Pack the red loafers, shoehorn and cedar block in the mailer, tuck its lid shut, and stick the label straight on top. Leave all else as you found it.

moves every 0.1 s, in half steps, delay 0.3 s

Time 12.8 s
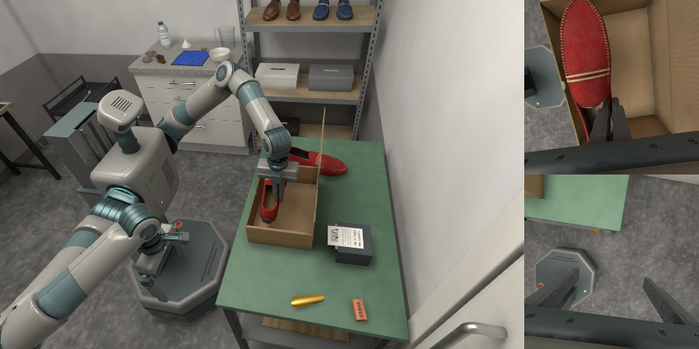C546 R422698343500600500480500402128e359654291 L501704413499600500598500478005e464621489

L498558502
L496544503
L497530505500500500516
hold
L498504502
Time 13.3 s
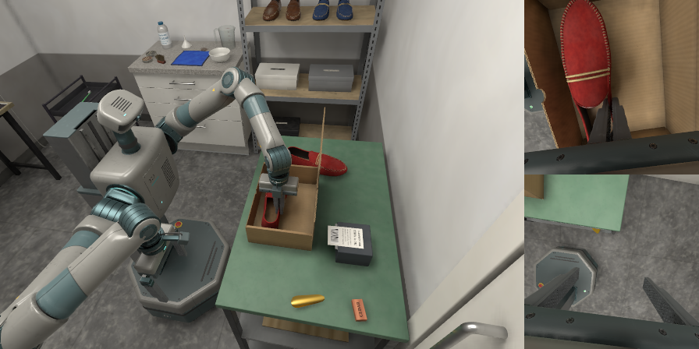C546 R422698343500600500480500402128e359654291 L502721413499600500598500478005e469626488

L498502502
hold
hold
hold
L498456502
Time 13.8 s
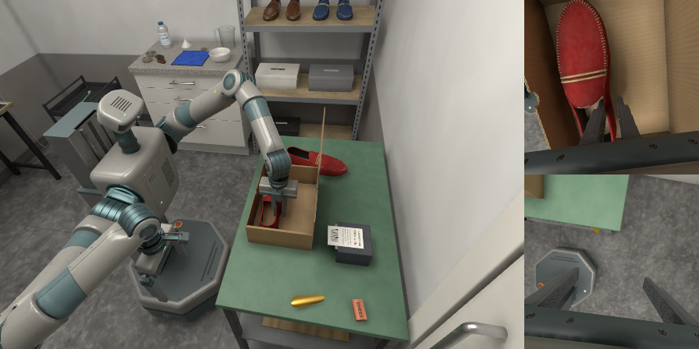C546 R422698343500600500480500402128e359654291 L501724413500600499598500478021e470628488

L501414506500502500500
L507384525500512498500
L515388550500526498500e484466548
L526416585500544500500e499480575
L536446609500558500513e512498597
L539470627500568500500e520514612
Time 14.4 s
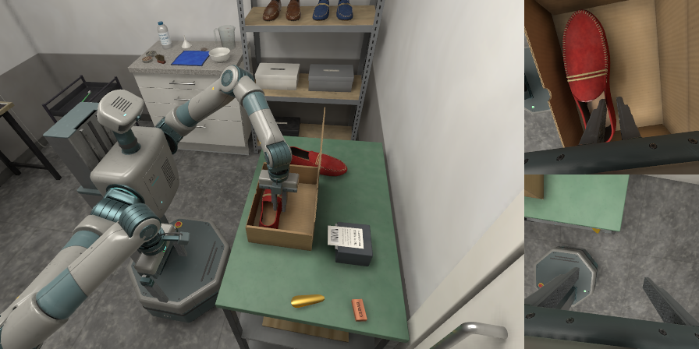C546 R422698343500600500480500402128e359654291 L502713414500600500597500476021e468624490

L540482633500572500500e519522616
L540486633500574500500e516526611
L542488631500574500500e513530605
L544492630502574500500
L544496630502574500500
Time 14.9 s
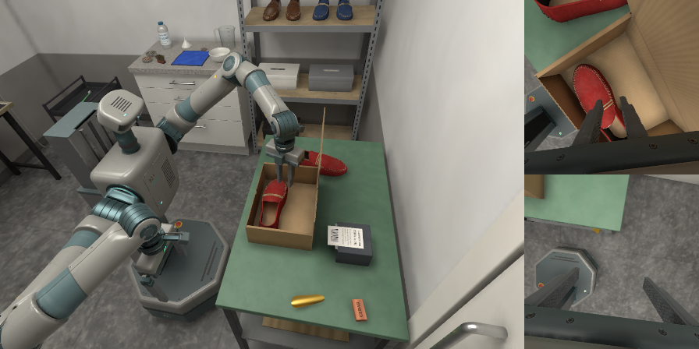C546 R422698343500600500480500402128e359654291 L509701436500600499580499439034e469623511

L541500635502572498500
L535502638500570498500e495540605
L532504641500570498500e488538604
L533508638500570498500e487540596
L545510626502570498500e495546574
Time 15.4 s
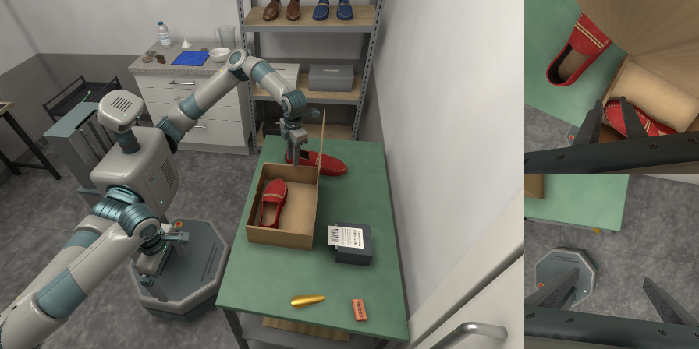C546 R422698343500600500480500402128e359655291 L519700463500600499537499407034e471630535

L560514609502570498500e504546546
L569528577504564499500
L570542548504552501500
L549536524504534501500
hold
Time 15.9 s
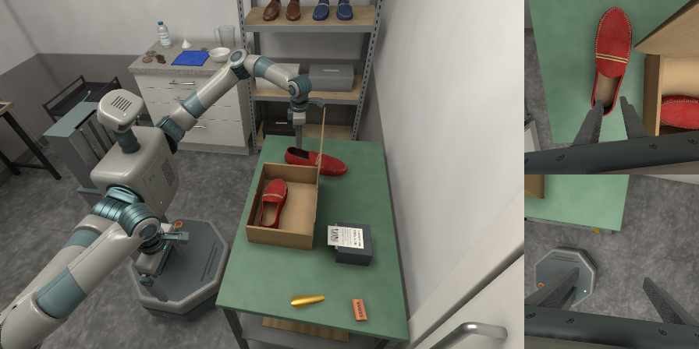C546 R422698343500600500480500402128e359655291 L528702491501600498486498401034e469639554

hold
hold
hold
hold
hold
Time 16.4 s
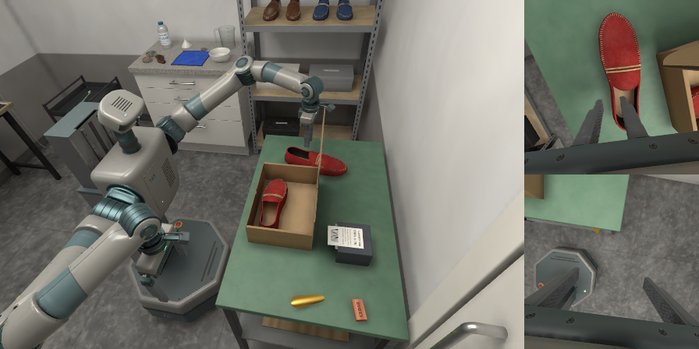C546 R422698343500600500480500402128e359655291 L537708497499600500463500407034e472645552

hold
L498498498
hold
hold
hold
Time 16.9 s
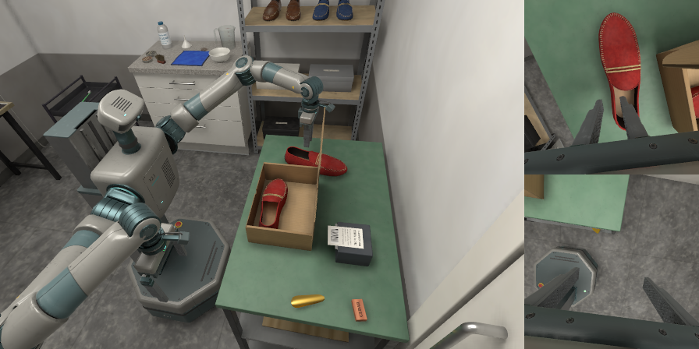C546 R422698343500600500480500402128e359655291 L537708497500600500463500407034e472645552

hold
L497536505
L495570505500498500500
L495584507
L497568505e508526509
L496550503
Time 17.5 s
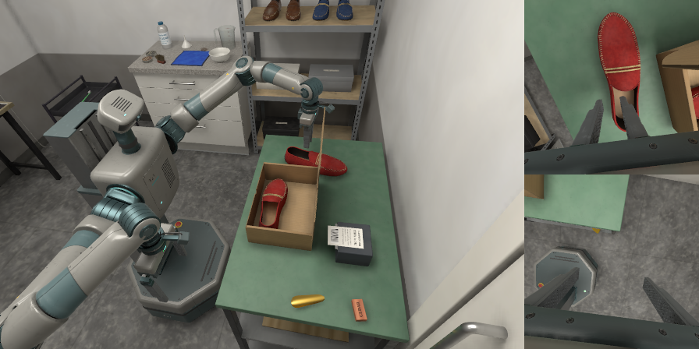C546 R422698343500600500480500402128e359655291 L537710497500600500463500407034e473645552

L498540500
L498526500
hold
L498504502
L498500502498500500466
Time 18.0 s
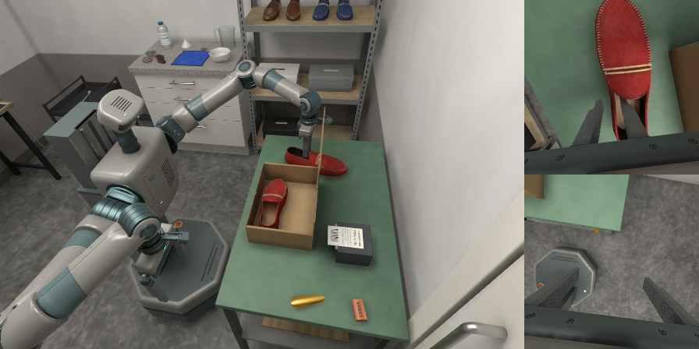C546 R422698343500600500480500402128e359655291 L537724497500600500464500407034e474651555

hold
L498498500
hold
hold
hold
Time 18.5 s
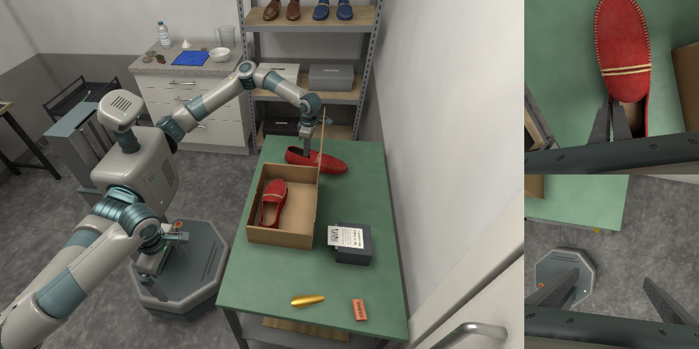C546 R422698343500600500480500402128e359655291 L537725498500600500464500407006e474652555

hold
L498468502
L494438503500498500500
L477406508500484498500
L453392513500468498500e461444521
L436402516498450498500e455442531
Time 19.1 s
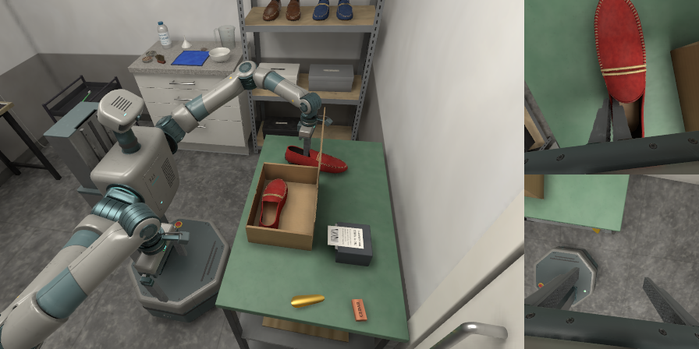C546 R422698343500600500480500402128e359655291 L537725497499600500464500407005e474652555

L429420511498440498500
L437440499498432500500
L449450487500430500500
L463454476500428502500
L470458469500428502500e487460476
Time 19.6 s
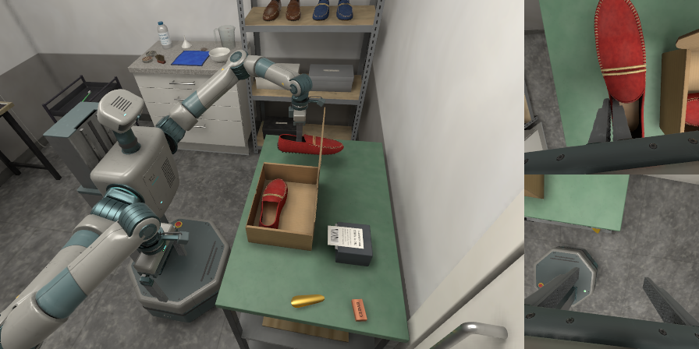C546 R422697343500600500480500402128e359655291 L526704500501600500493500400005e467641560

L474462468498428500500e489460474
L476468468498428500500e487462476
L475474464498430498500e489466475
L476480460498430498500e492466469
L478484447500430498500e496464456
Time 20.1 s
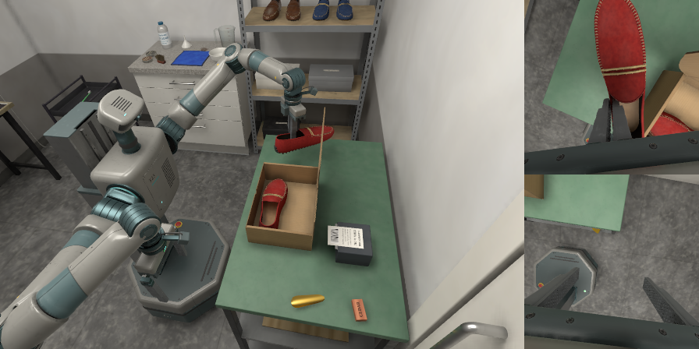C546 R422698343500600500480500402128e359655291 L519696494499600500544500410005e463633558

L482484432500428500500e501462441
L485486407500432500500e509462417
L489488384500438498500e514464398
L491492370502450498500e519470383
L493494363501462496500e520478374
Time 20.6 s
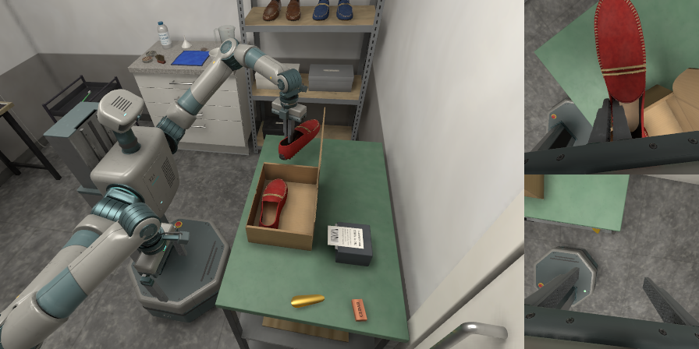C546 R422697343500600500480500402128e359655291 L515693485499600500580500441005e461625550

L493496361500474498500e520486372
L495498361498480498500
L493500361498486498500
L493502363500490498500
L493502361500492498500e510516366
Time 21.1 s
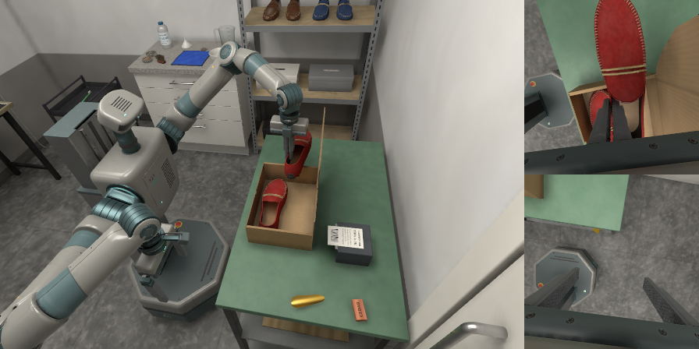C546 R422698343500600500480500402128e359655291 L513692455499600500597501474005e464619527

L493504361e506522363
L494510367e502528367
L492514379497498496500e503532380
L493510418
hold
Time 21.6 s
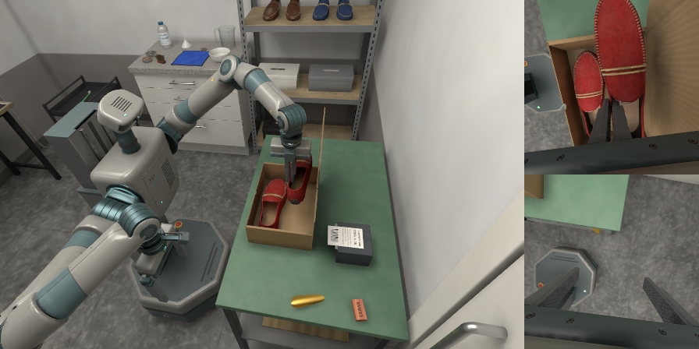C546 R422698343500600500480500402128e359654291 L512693425499600500598501481005e467621500

hold
L498496502500500500500
hold
hold
L498498502502498500500
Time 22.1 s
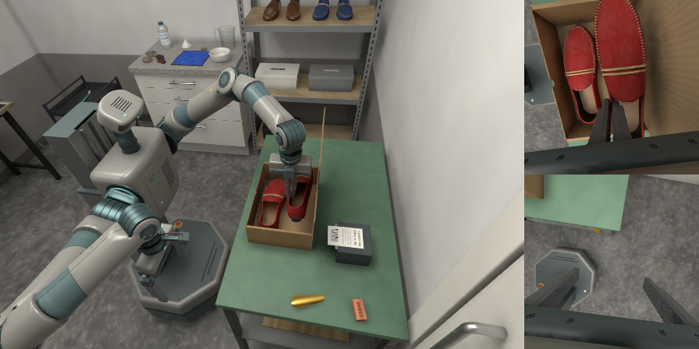C546 R422698343500600500480500402128e359654291 L512695411500600499598499482005e467625485

L499496504
hold
hold
L496528503498502498500
L494562501496504499500
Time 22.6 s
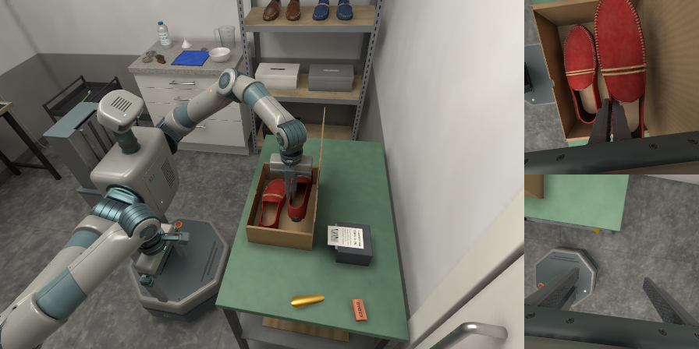C546 R422698343500600500480500402128e359654291 L512695411500600500598500483005e467625484

L492594503
L496602503e527536505
L496600503500502500500e524536498
L496592503e521536492
L496572503e517530493
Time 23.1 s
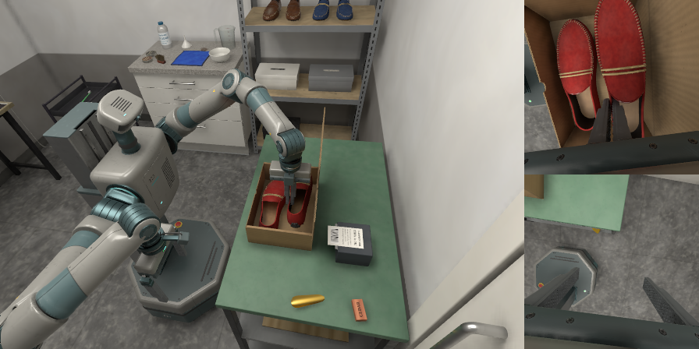C546 R422698343500600500480500402128e359654291 L511706411500600498598500481005e469628487

L498554502500500500516e513526494
L500528502e507516495
Le503510495
hold
hold
